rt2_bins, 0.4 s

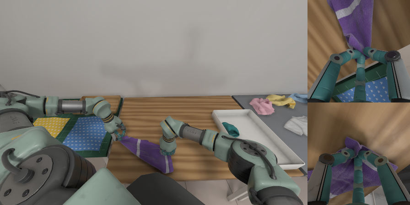R 399 197 799, 0 0 -100, -77 -64 0, 5, tips 0 -20 147, 8 3 148, -4 1 148. L 298 456 854, 14 -21 -97, -83 -56 0, 4, tips 0 20 146, 4 -1 145, -5 3 147. Base. Head 37 39. Camera 92 56 1442, 62 47 -63, 61 -80 0

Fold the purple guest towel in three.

0 128 128 128 128 128 128 226 128 142 121 110 118 114 146 118 114 128 128 128 128 128 128 228 128 128 128 128 128 128 128 128 128 128 128 128 128 128
